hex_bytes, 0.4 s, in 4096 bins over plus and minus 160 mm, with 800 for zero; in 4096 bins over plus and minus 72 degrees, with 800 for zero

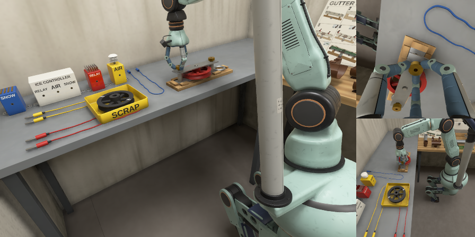R -17 289 888, 0 100 -1, -42 0 91, 25, tips 0 -20 145, 18 10 145, -17 11 145. Base. Camera 1180, -4 53 85, 100 8 0

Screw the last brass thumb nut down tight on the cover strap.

8037FB803801802D50EE28008008007EF8087F7800800800800800800
